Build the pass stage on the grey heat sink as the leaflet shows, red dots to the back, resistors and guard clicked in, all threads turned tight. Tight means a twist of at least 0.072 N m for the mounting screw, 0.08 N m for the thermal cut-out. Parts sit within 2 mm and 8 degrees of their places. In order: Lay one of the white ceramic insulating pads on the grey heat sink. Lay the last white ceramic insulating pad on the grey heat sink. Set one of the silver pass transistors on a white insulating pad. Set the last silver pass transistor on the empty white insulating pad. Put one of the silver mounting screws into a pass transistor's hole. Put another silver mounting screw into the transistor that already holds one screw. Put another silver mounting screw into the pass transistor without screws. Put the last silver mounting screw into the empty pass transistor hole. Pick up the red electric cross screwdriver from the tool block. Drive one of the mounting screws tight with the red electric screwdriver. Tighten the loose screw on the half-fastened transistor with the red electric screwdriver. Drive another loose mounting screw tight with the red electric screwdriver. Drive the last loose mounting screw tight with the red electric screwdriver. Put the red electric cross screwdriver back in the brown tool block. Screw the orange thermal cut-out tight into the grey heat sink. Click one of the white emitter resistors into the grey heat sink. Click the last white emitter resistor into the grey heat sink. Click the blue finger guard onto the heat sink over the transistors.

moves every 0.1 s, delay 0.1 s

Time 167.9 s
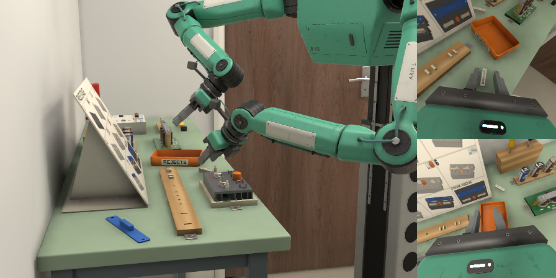C512 R475563617426567501501500600030e480485692 L497586592449566556574500568034e603560511

L498512500
L500510500
L501506500
L502503499
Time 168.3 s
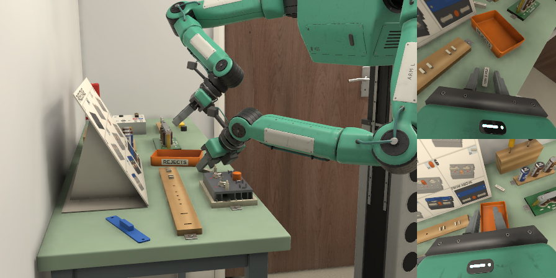C512 R475563617426567501501500600030e480485692 L496591592449565556574500567034e603560512

L502501499
hold
hold
L501499500500500500466
hold
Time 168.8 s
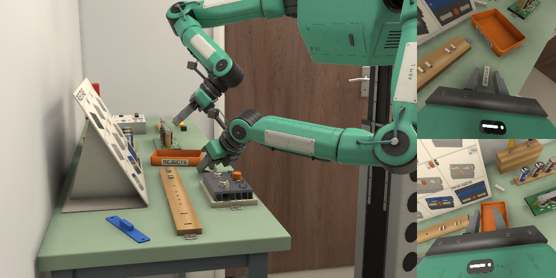C512 R475563617426567501501500600030e480485692 L496592592449566556574500567034e603560512

hold
hold
hold
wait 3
L501494499
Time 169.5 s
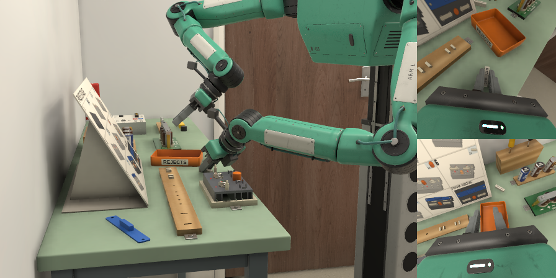C512 R475563617426567501501500600030e480485692 L496592592449566556574500567011e603560512

L502489498
L505483493500504500500
L510479485500509500500
L516477473500514500500
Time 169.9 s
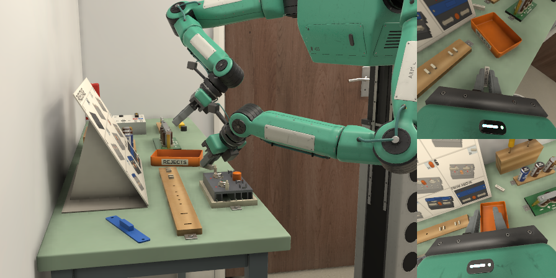C512 R475563617426567501501500600030e480485692 L497586590451566558576500565011e603559510

L521478464500518500500e502477456
L524480459501520500500
L525482458501520500500
L526485458501520500500
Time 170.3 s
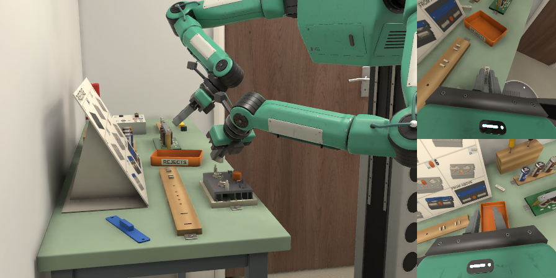C512 R475563617426567501501500600030e480485692 L505578574467566568590500543011e603550493

L525487459501519500500
L521493464501515500500
L516500472500511500500
L510505484
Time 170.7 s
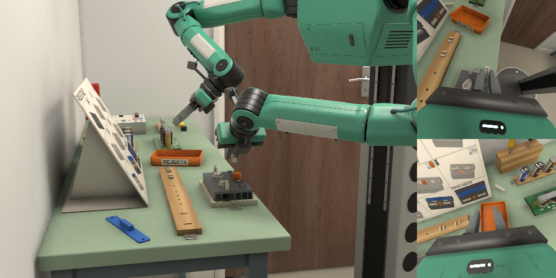C512 R475563617426567501501500600030e480485692 L514574558484565574598500521011e607541480

L504505494
L501503500
L501501501
hold
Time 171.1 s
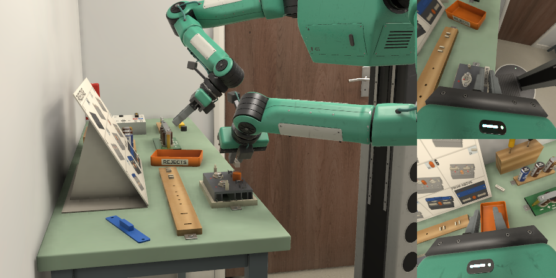C512 R475563617426567501501500600030e480485692 L516576555487566574598500518011e609540478

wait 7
L500500501
hold
hold
hold
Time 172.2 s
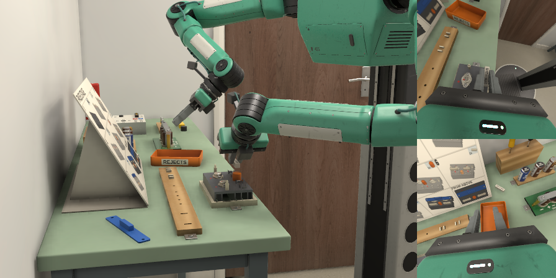C512 R475563617426567501501500600030e480485692 L515577556487566574598500518011e609540478

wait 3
L500501500
L499503500500501500500
L498506500
L498507500
L499507500
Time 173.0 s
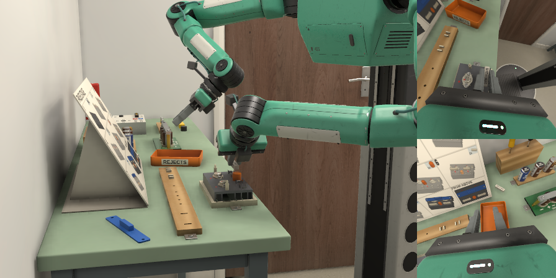C512 R475563617426567501501500600030e480485692 L515578555487566574599500517011e608540479

L500506500
L500504500
L501504500
L501504500
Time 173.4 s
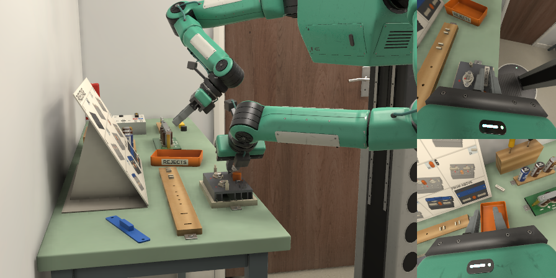C512 R475563617426567501501500600030e480485692 L514581555487566574599500517011e608541480

L502505500
R501499500 L502505500
L502506500
hold
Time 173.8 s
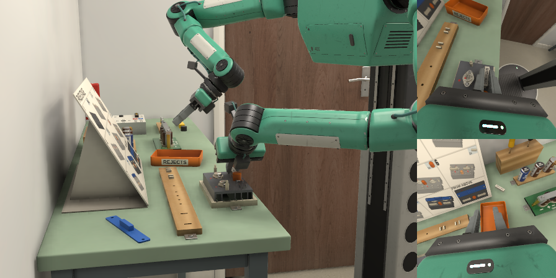C512 R475563617426567501501500600030e480485692 L514582555487565575598500517011e608541480

hold
L502501501
L502499501
L502498500
L502497500
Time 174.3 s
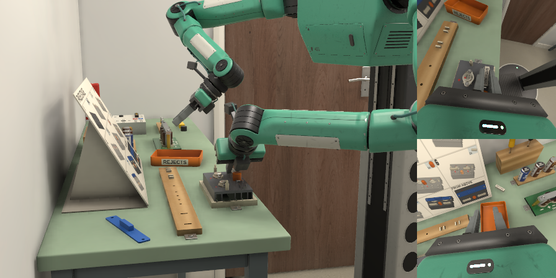C512 R475563617426567501501500600030e480485692 L514583555487565574598500517011e608542480

hold
L501497501
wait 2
L501499500
L501500500500501501511
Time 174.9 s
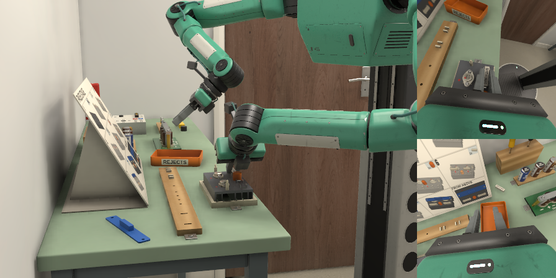C512 R475563617426567501501500600030e480485692 L514582555487566574598500517011e608541480

hold
L501499500501500500500
L501500500
hold
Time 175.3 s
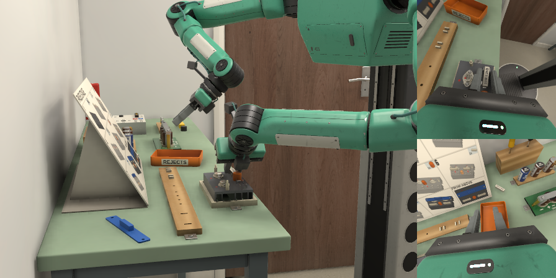C512 R475563617426567501501500600030e480485692 L514583555487565575599500517022e608541480

hold
hold
R493500499500498500504 L501493500
R483500498500495499500 L501487499
R472501498500490497500 L503484495499496500500
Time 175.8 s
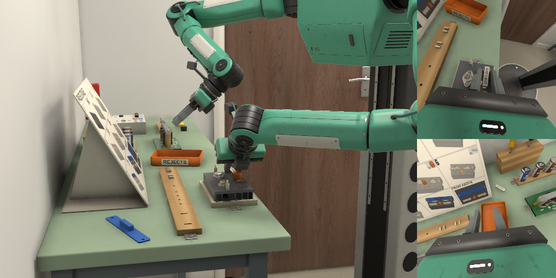C512 R474563616426567500500500600033e481485692 L514582555487565575599500517022e608541480

R464502499500486496500e507480525 L505483489499492500500
R460502501500483495500e509478526 L509484481500487500500
R460502504501482494500e512484529 L511485474500484500500
R463503509501483494500e517497534 L513487470499483500500
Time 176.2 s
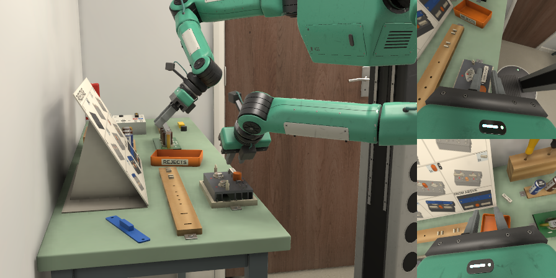C512 R459565616431572487481500598034e484478702 L516575551479566572596500528022e614538476

R465503515501483495500e519501534 L512488469499482500500
R469505524502482495500e520501532 L513490469500482500500
R473507529502482495500e518498527 L513491468500482500500
R480517527502482496500e511500515 L514492468499482500500
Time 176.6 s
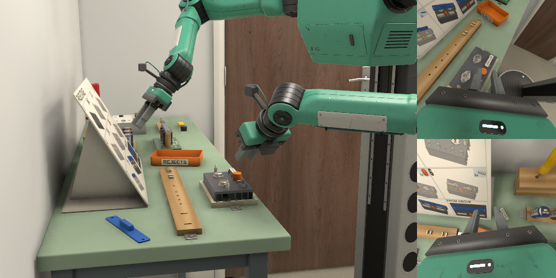C512 R443567624445578472454500589034e494476719 L521570536459566563584500554022e633531468

R485526521502483496500e504503505 L514492468499483499500
R491532514503485497500e498509496 L512493470500485499500
R496532507502489498500e495511492 L511493474500488500500
R500525502501494499500e496512493 L510495481500493500500
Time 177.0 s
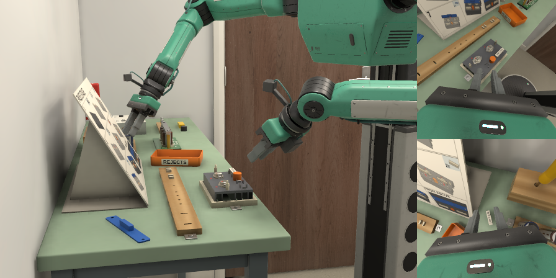C512 R437577632456582463437500577034e495478720 L526567524447567552570500571022e643525465

R502517501 L507496486
R502508501 L504497493
R501502500500500500500
R501499500
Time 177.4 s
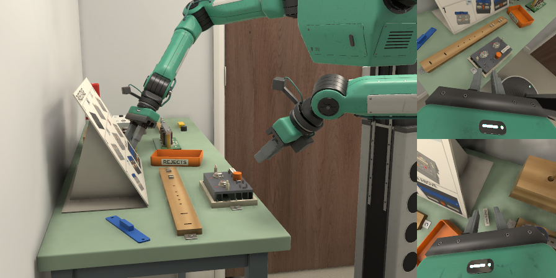C512 R437585632459583462433500574034e494482718 L528565518444567549566500575022e648521463

hold
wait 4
R503504500
R506509500
R506512500
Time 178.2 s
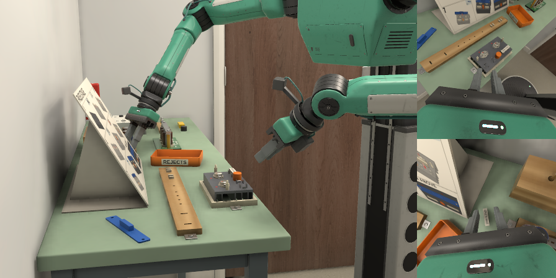C512 R437586632459583462432500574034e494482718 L528565518444567549566500575022e648521463

R505513500
R503511500
R502508500
R501504500
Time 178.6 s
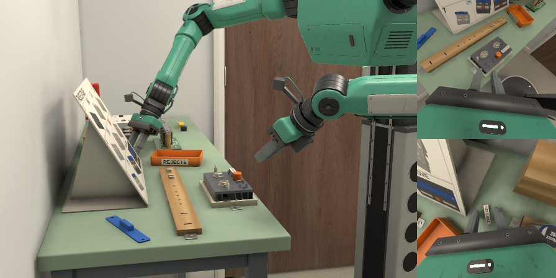C512 R439592632459583462432500574034e494486717 L528565518444567549566500575022e648521463

hold
hold
hold
R501499500500500500466
hold
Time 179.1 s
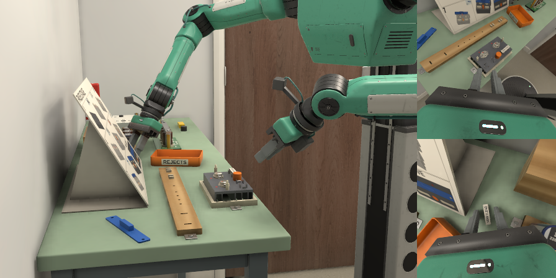C512 R439593632459583462432500574034e494487717 L528565518444567549566500575022e648521463

hold
hold
hold
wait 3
R501494500
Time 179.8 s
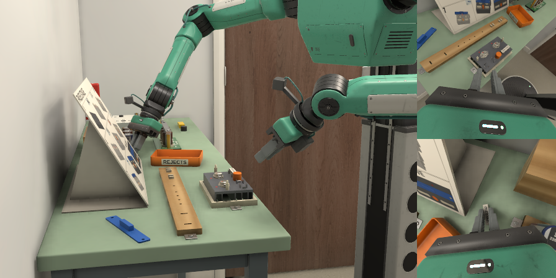C512 R439593632459583462433500574011e494487717 L528565518444567549566500575022e648521463

R502488501
R507481506e504487509
R514475512e510484517
R524472515e516484523
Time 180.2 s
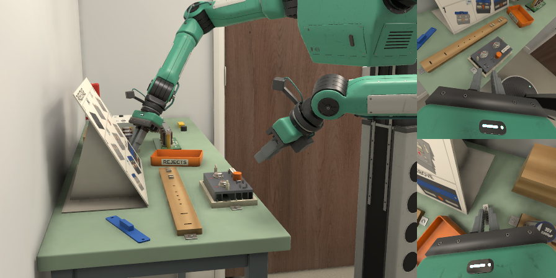C512 R440587634459583462432500574011e495484719 L528565518444567549566500575022e648521463

R532472513
R537478495
R538484474
R536490460
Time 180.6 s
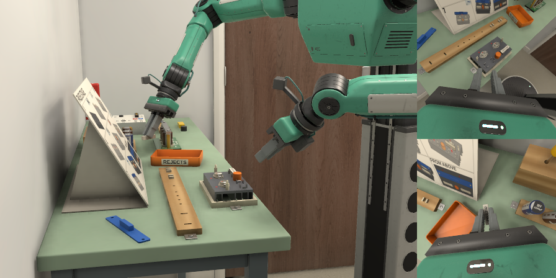C512 R454577635458582462433500574011e502479729 L529565518444567549566500575022e648520463

R534493455e481510476
R533494453500499500500e477511469
R532495452500498500500e476513464
R532496451500492500500e477511463
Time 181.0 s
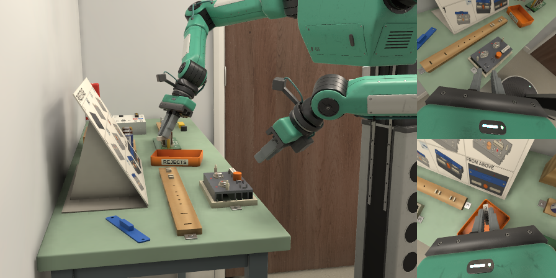C512 R468574615459583462432500573011e496483720 L528565517444567549566500575022e648521463

R531496450500486500500e478507462
R531497450500483500500e480507461
R531497450500481500500e481505458
R531496450500481499500e482502456
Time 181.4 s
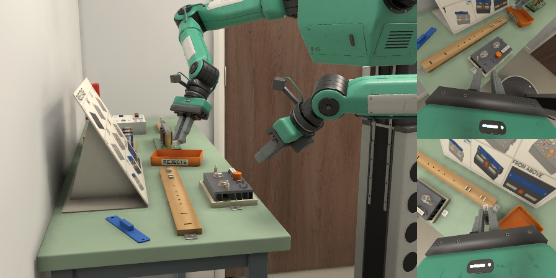C512 R482573591469583453417500555011e484488700 L528565518444567549566500575022e648520463

R532496450499481499500e483499453
R532496451499481500500e485498451
R532496451500480500500e487497449
R532496451500481500500e489495448
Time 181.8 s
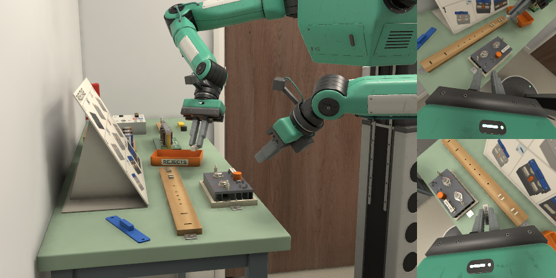C512 R493572572482583447406500533011e479488685 L528565517444567549566500575022e648520463

R532496451499481500500e492492444
R532497452499481500500e495490443
R532497452500481500500e498487441
R532499453500481500500e502486440
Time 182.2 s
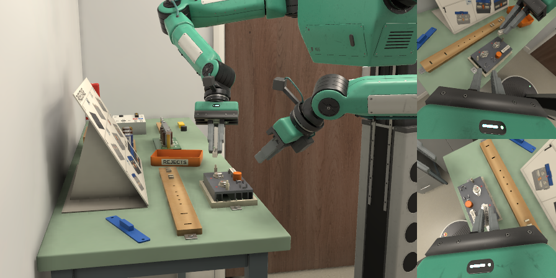C512 R507571551497583444400500505011e475485661 L528565517444567549566500575022e648521463

R531501454499483500500e507488439
R526506461499489500500e509497450
R519512471500495500500e510509463
R511512485
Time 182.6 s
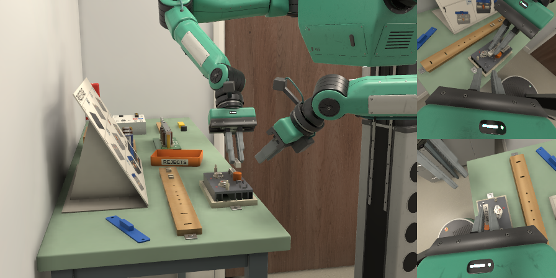C512 R518573532509583445401500484011e477481637 L529565517444567549566500575022e648520463

R504510496
R500505501
hold
hold
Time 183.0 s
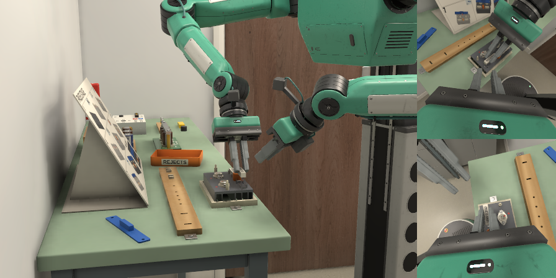C512 R520577529509583445401500484011e479485632 L528565517444567549566500575022e648520463

hold
L501499501
hold
R500499504
hold
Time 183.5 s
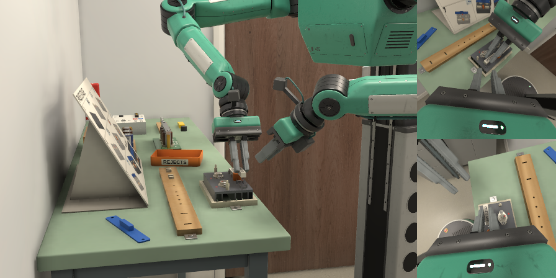C512 R520577529509583445401500484011e479485632 L529565517444567549566500575022e648520463

hold
R500499501
hold
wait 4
R501502502
